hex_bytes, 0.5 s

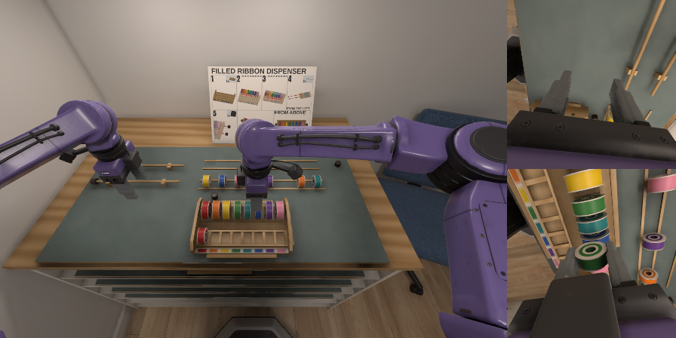R 8 470 309, 0 100 1, 1 -1 100, 42. L -322 448 339, 0 100 0, 0 0 100, 57. Base. Camera 593, 0 75 66, 100 0 0

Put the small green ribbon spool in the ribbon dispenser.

9F257FAD47F78087F6A8D800800800800800800655800800800
